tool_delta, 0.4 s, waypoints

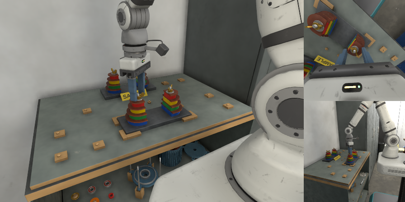R -48 245 525, 1 100 -1, -39 0 -92, 46. Base. Camera 372, -1 46 89, 100 1 0

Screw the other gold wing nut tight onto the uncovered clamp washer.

R500500500500500500462 B500500500
